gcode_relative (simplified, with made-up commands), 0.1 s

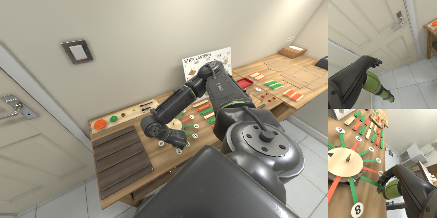R 240 -277 46, -10 0 -100, -52 -85 5, 6, tips 15 34 124, 24 54 125, 7 56 125, -10 43 56, -22 42 51. L 324 494 344, 0 0 -100, -100 0 0, 96, tips 15 12 123, 21 -106 124, 4 -106 125, -13 -107 122, -28 -104 102. Base. Head -41 48. Camera 81 -50 606, 50 -44 -74, -66 -75 0

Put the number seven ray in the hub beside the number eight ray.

T1 G91 G1 X-1.1 Y-1.2 Z-4.5 A-0.3 B-0.3 C-1.0 S0.0
T1 M100 (thumb) 1.1 4.9 -2.0
T1 M100 (index) -0.7 -3.1 -0.7
T1 M100 (middle) -0.9 -2.8 -1.8
